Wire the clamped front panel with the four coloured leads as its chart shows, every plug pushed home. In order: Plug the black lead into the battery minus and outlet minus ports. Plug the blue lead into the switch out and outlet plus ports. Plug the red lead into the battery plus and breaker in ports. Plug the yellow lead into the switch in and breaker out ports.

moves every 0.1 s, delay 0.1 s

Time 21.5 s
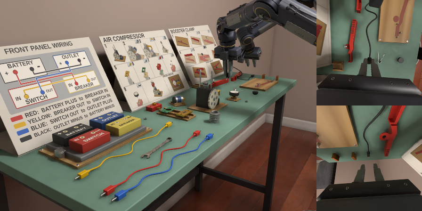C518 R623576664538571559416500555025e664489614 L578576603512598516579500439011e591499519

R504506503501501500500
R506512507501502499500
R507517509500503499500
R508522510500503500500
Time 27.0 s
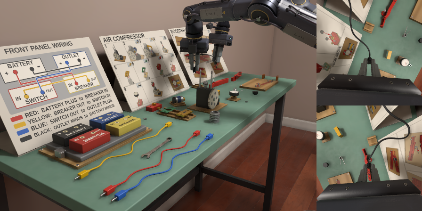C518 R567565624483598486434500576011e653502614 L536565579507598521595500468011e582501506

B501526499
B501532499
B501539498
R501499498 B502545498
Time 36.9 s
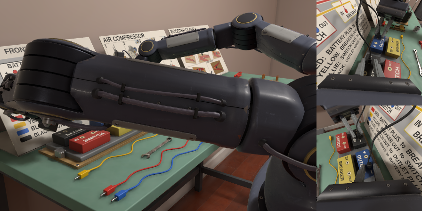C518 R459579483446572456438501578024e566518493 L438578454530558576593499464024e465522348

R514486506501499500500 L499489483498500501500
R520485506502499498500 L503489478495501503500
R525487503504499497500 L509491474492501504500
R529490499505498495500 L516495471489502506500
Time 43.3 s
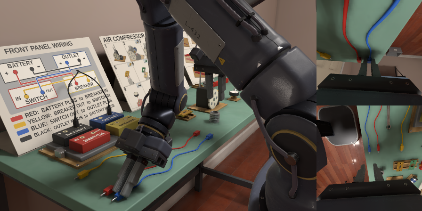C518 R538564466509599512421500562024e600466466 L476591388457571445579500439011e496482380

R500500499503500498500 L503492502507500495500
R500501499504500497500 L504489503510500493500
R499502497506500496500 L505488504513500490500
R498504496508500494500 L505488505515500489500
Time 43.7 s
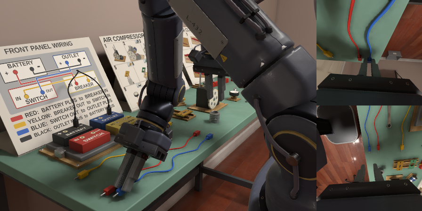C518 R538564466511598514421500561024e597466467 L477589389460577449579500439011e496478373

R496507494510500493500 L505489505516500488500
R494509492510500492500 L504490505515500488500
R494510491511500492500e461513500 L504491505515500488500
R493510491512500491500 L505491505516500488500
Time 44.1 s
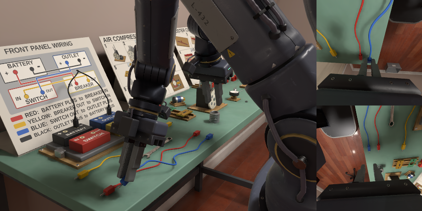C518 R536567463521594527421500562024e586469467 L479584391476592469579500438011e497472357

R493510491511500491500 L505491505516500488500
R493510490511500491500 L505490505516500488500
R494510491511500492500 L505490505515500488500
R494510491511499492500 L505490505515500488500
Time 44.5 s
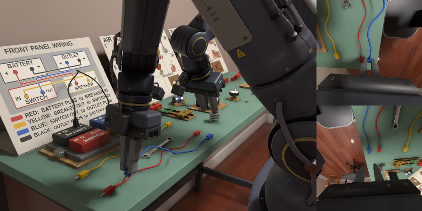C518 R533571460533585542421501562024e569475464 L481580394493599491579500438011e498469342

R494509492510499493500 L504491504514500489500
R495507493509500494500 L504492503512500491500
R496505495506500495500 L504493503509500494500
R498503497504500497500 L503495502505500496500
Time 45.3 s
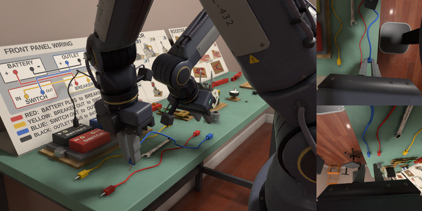C518 R529576456544570556421500561024e552483456 L483576396512598515579500438011e498469330

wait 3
R502500501
hold
hold
R501499500
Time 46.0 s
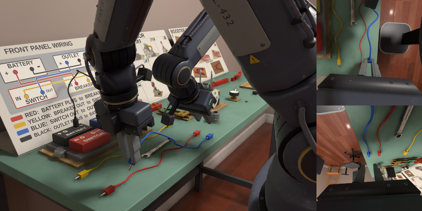C518 R529576456543571556421500561024e552483457 L483576396512598516579500438011e498469330

hold
R502501501
R503504503
R506509506
R508515509500499500500
R510520511
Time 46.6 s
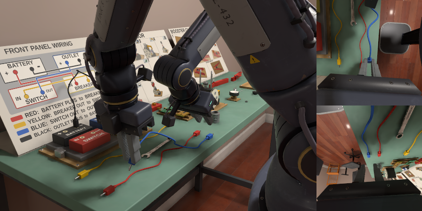C518 R530578457543571556421500561024e552483457 L483576396512598516579500438011e498469330

R510523511
R508521509
R506517506e495511507
R504512503
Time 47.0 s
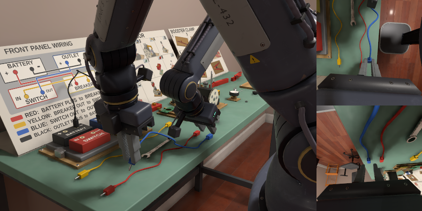C518 R534587462543571556420500561024e550487460 L483576396512598516579500438011e498469330

R502507501
R501504501
hold
R501500500
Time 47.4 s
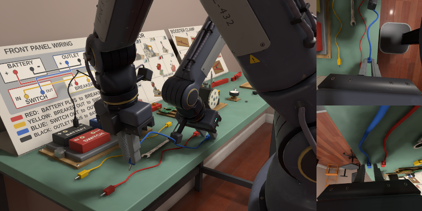C518 R534591463543571556420500561024e549490461 L483576396512598516579500438011e498469330

R501499500500499500476
hold
R501499500
hold
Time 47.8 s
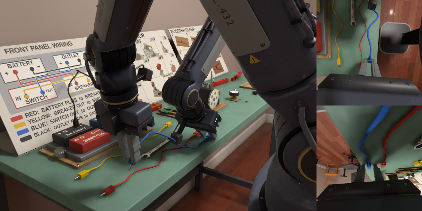C518 R534591463543571557420500560024e549490461 L483576396512598516579500438011e498469330

hold
hold
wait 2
R500496499
R499492498 L501498500
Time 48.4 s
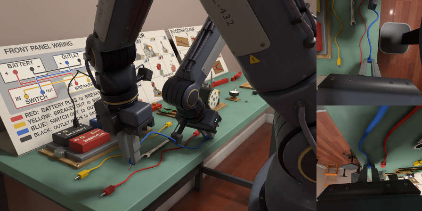C518 R534591463543571557420500560011e549490461 L483576396512598516579500438011e498469330

R496488496500502502500 L501497502
R493486496499503504500 L499496503501499500500
R488485497499505507500 L497496506502498499500
R484486499499508510500 L494495509503498498500
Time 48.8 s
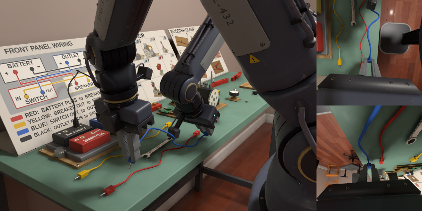C518 R532587461542572555421498562011e551487460 L482575397512598516579500439011e498469330

R481489500499510513500 L492495511504498498500
R479491502499511515500 L491495512505498498500
R478493503499511515500 L491496513505498498500
R477493503498511516500 L491496514505497497500
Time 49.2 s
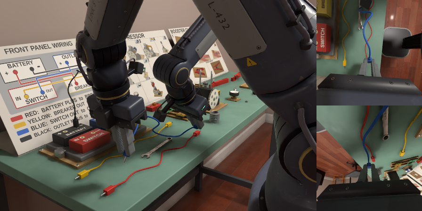C518 R524582462536579549431486571011e555483461 L479573401515596522581501441011e496471330

R477493503498512516500 L491496514505497497500
R477492503499512516500 L491495513505497498500
R477492502499512516500 L491495513505497498500
R478492502499511516500 L491496513505498498500
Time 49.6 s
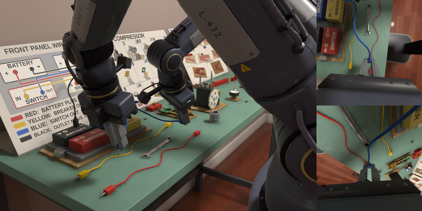C518 R514579463525587543449474582011e558481462 L475572407517594529583502444011e493473330

R478493503498511516500e506499505 L491496514505498498500
R477493503498511516500 L491495514505497498500
R477493503498512515500 L491496514504497497500
R477492502499512516500 L491496513505497497500
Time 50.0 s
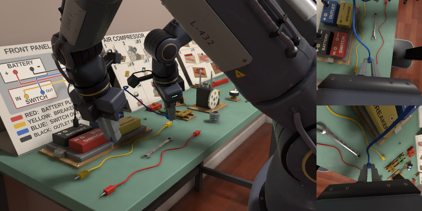C518 R505577464511592538470467589011e561480463 L471570412519591536585503448011e490476331

R477493502499511516500 L491496513505498498500
R478492502499511516500 L491495513505498498500
R478492503498512516500 L491495514505497498500
R478493503498511515500 L491496513505497497500
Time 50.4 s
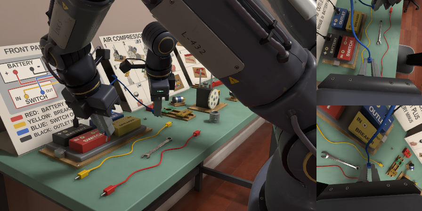C518 R496574465498593536490464593011e562479463 L467569417521588542587503450011e486480332

R477493503499511516500 L491496513505497497500
R477492502499511516500 L491496513504498498500
R478492502499512516500 L491495513504497498500
R478492503498512515500 L491495514505497498500
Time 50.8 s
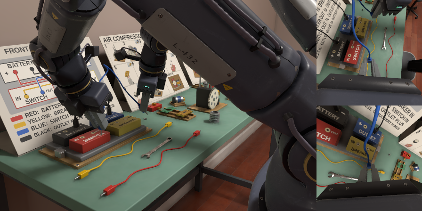C518 R484571466481592536517467593011e562478462 L462567424523584549589502454011e483483333

R477493502498511516500 L491495514505497498500
R477492502499511516500e494502497 L491496513505498498500
R478493502499512516500 L491496513505498497500
R478493502499512515500 L491496513505497497500
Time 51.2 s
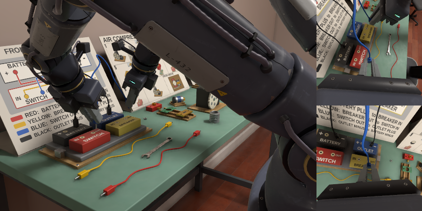C518 R475568468468586538539475589011e560478460 L458566430524580556591502458011e479487334

R477492503499511516500 L491495514505497498500
R478492503499511516500 L491495514505497498500
R479494503498511515500 L492497514505498498500
R479496503499510514500 L493500513504498498500
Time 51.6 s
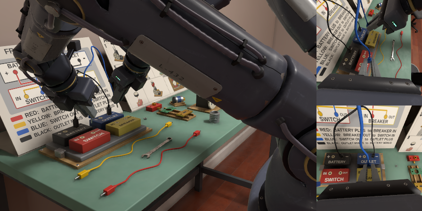C518 R465565469456579543558488581011e557478456 L454564435525574562592501462011e476491336

R482502506499508511500 L495504513503498499500
R485508506499505508500 L499510514502498499500
R489513508500503505500 L502515513
R492516508 L504516511501500500500
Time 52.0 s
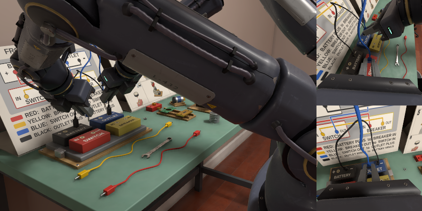C518 R457566471449572548568499574011e552481453 L451566441525571566593500464011e473496339

R494515506 L504514508
R497510504 L503510505
R500505502 L503505502
R501502501 L502502501
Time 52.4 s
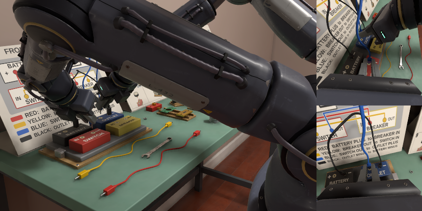C518 R453572473449571548569500573011e548485453 L452572445526570566593500464011e471500341

hold
hold
hold
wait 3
R501502500 L501501499
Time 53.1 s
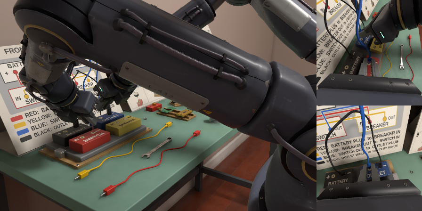C518 R453573474449571548569500573011e547486453 L453573445525570566593500464011e471500342

R501504499 L501503499
R501505499 L502505499
R501504499 L502505500
R501505500 L501505500
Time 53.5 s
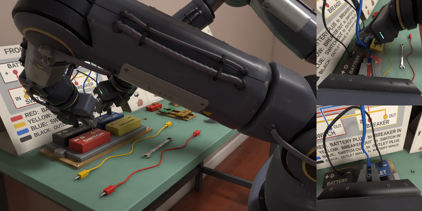C518 R453575473449571549569500573011e547487453 L453575444525570566593500464011e471501342

R501505500 L501506500
R502504500
hold
hold
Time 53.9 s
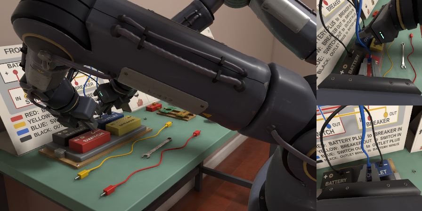C518 R453576473448570549569500573011e546487452 L453576445525570567593501464011e470502342

hold
R501505500499501499500 L501505500499500500500
R501508500 L501508500498500500500
R501511500499500499500 L501510500
R501510500 L501510500
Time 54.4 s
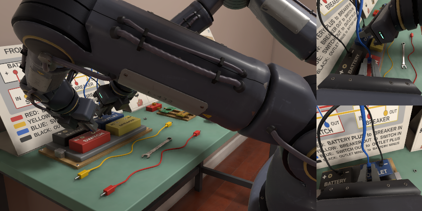C518 R453577473449570549569500572011e545488452 L453577445526570566593500464011e470503342

R501512500498500498500 L501511500498500500500
R501513500 L501512500
L501509500
hold
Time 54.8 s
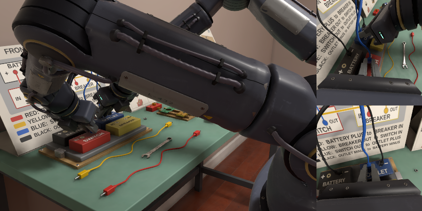C518 R453579474449571549569500572011e544489452 L453579445526570566593500464011e469504343

hold
R502505500498499498513 L501505500498500500513
R502502500 L501502499
R502501499 L501501499
hold
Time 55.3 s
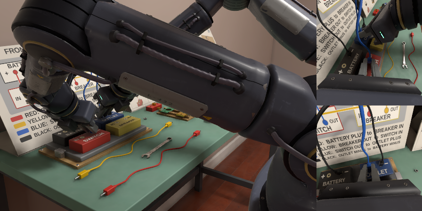C518 R453579474449571548569500573011e545489453 L452579444526570566593499464018e469504343

hold
hold
hold
hold
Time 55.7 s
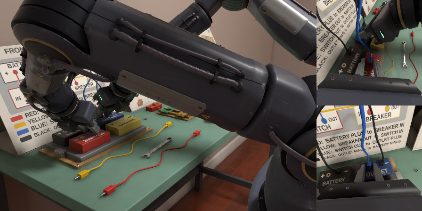C518 R453579473450572547569500573024e545489453 L452579444526571565593499464024e470504343

hold
R503497499 L501497498
R505494497 L500494495
R510489493 L498490490499500501500
R515487491500499499500 L497487486498500501500
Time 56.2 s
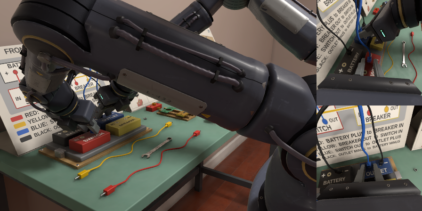C518 R454578473450572547569500573024e546488453 L452578444526571565593499464024e470503342

R521485492501496497500 L500486483496500502500
R528486493501493495500 L503488481494501503500
R534489496500489493500e527482513 L507493481491502505500
R539494500500487492500e531484518 L510498481488502506500
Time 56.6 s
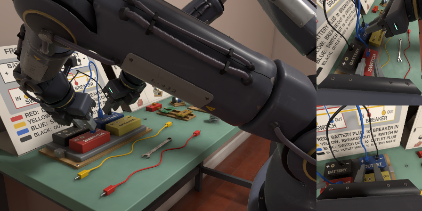C518 R462573469450574545565497576024e552480453 L452573437524575561593500464024e473496339

R543496503501485490500 L513500482486502507500
R543497503501484490500 L513500481486502508500
R543497502501484489500 L513501480486503508500
R543497502501484489500 L513501480485503508500
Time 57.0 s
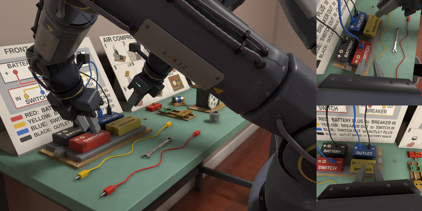C518 R478570469452580536546489588024e566473459 L456573429518587546592502461024e480486341

R539497502501484489500 L512501482485502508500
R534497502501484489500 L511500484486502508500
R527497501501484489500 L510501486486502507500
R521497501501484489500 L509501487485502507500
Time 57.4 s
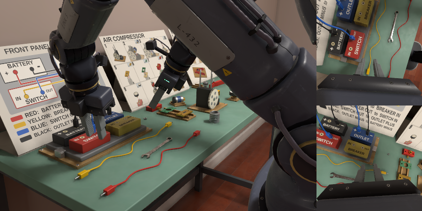C518 R493569470456586528526483595024e580469464 L460573422509595529590504457024e487478345

R514498501500484490500 L508501489486502508500
R510497500501484490500 L508501490486502508500
R509496500501484489500 L508501491486502508500
R509496499501484489500 L507501491485502507500
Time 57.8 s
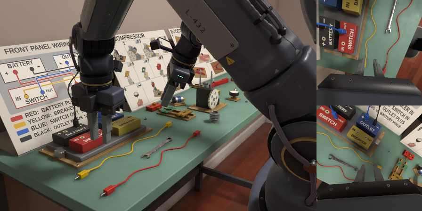C518 R501568471465592518497479598024e586470468 L463574416498600507588505453024e492474352

R510497500501484490500 L507501491485503507500
R510497500501484490500 L507500491486503508500
R513497500501484489500 L508500489486502508500
R516497501501484489500 L508501488486502508500
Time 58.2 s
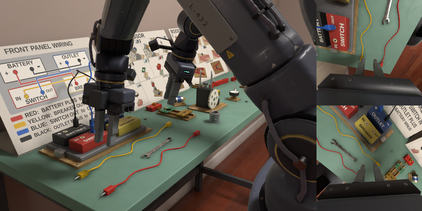C518 R505567471476596513472481594024e587472471 L466575413486598486586505449024e496473360

R521497501501484489500 L509501487486502508500
R524496501501484490500 L510501486486502508500
R526496500502484490500 L510501486486502507500
R526496500502484490500 L510501485485502507500
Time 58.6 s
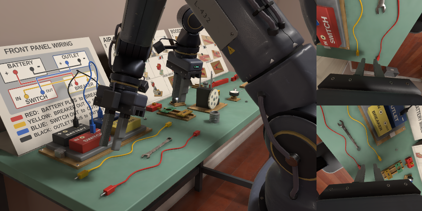C518 R512566471489599510448486585024e589472473 L469575408475591468584504446024e500472367

R525497500501484489500 L510501486485502508500
R525497501501485489500 L509500486486502508500
R522497501501486491500e505501503 L509500488488502507500e504506517
R519497501501488492500 L508500489490502506500
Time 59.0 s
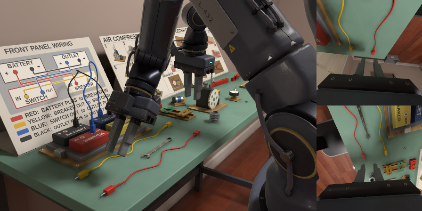C518 R522565471500599510431493572024e592471472 L473576403465581453582502443024e504474376

R514498501501492494500 L505500492493501504500
R509498500500495496500 L503500494495501502500
L502500497
hold
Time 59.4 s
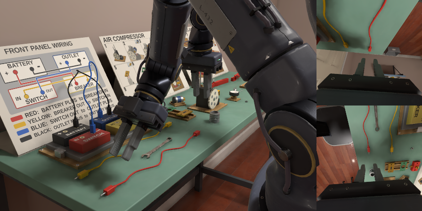C518 R529564472509599512420500560024e594471473 L475576399458571443581500441024e505475380

hold
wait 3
R501499498 L500500499
hold
R500499498
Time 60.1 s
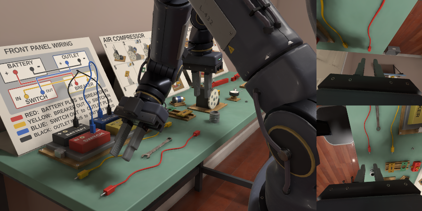C518 R529564472509599511420500560024e594471473 L475576399458571443581500441024e505476381

hold
hold
L499502497
L497507494
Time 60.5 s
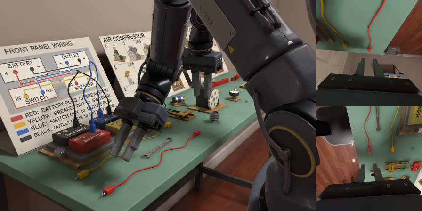C518 R529564472509599511420500560024e594471473 L475576399458571443581500441024e505476381

L494513491
L493518489
L492521488
L492523488
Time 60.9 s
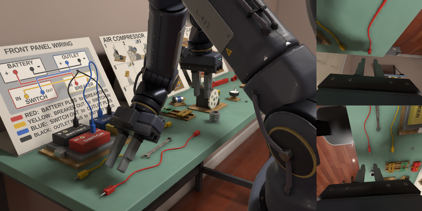C518 R529564472509599511420500560024e594471473 L473582395458571443581500441024e503478381

L495520491
L497514495500500500500
L499509497
L499505498
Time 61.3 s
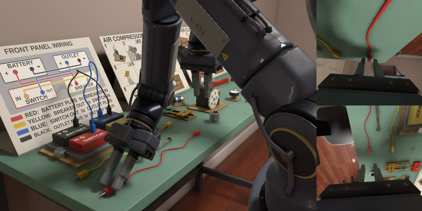C518 R529564472509599511420500560024e594471473 L470590392458571443581500441024e500482384

L500502499
hold
hold
L501500500500500500476
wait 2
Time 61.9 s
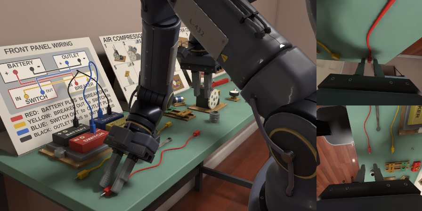C518 R529564472509599511420500560024e594471473 L470591392458571443581500441024e500483385

L500499499
hold
hold
hold
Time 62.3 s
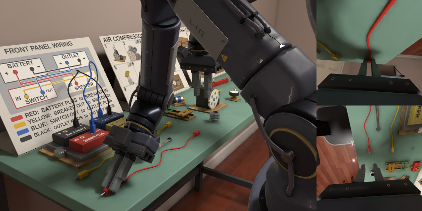C518 R529564472509599511420500560024e594471473 L470591392458571443581500441011e500483385

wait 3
R501500499501500500500 L501498500502500499500
R501500499502500499500 L502495501504500498500
R501500499503500498500 L503492502507500495500
R500500499504500497500 L504489503510500493500
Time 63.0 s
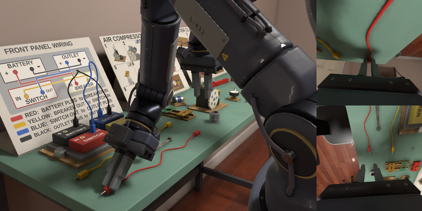C518 R529564472510599513420500560024e593471473 L470590393460574445581500441011e500482383

R499502498506499496500 L504488504513500491500
R498504496508500495500 L504488505515500489500
R496507493510500494500 L505490505516499488500
R494509492511500493500 L505491504516499488500
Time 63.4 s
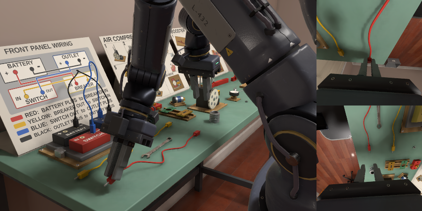C518 R528565471516596522420500560024e588472472 L472585395471587461581500441011e498475370

R494510491511500492500 L504491505516500489500
R494510491512500491500 L504491505516500489500
R494510491512500492500 L505491505516500489500
R493510491512500492500 L505490505516500488500
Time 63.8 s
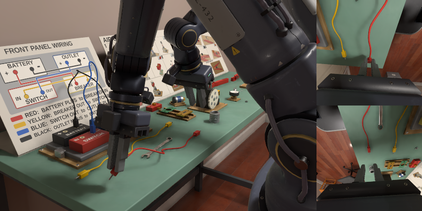C518 R525570467528588538420500559024e574476469 L474582397487598482581500441011e497470355

R493509491511500492500 L505489505516500489500
R494510491511500492500 L504489505516500489500
R495509492510499493500 L504491504514500490500
R495507492509499494500 L504492504512500491500
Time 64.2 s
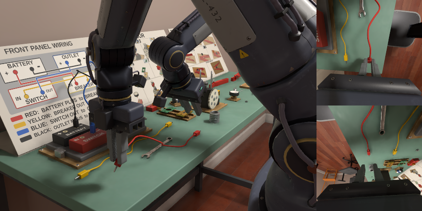C518 R522574464537577551420500559024e559482464 L475578399503600505581500441011e497469342

R497504495506500496500 L503494503509500494500
R499503497504500497500 L503496502506500496500
L502498501
hold
